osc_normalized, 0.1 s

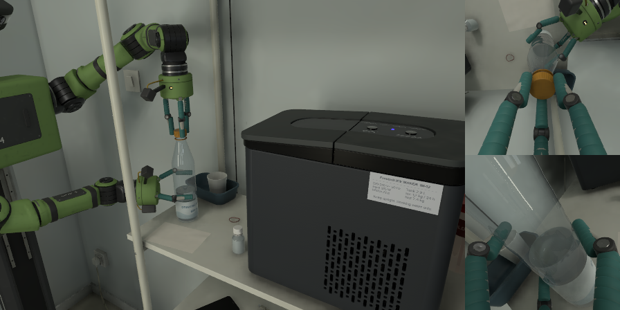R 543 246 86, 77 64 -6, 64 -77 -1, 81. L 541 228 265, 0 0 -100, -91 -42 0, 31. Camera 1162 -434 530, -53 77 -35, 83 56 -4

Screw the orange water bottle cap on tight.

[0.000, 0.000, 0.000, 0.000, 0.000, 0.000, -0.50, 0.000, -0.001, -0.003, 0.000, 0.000, -0.248, 0.56]
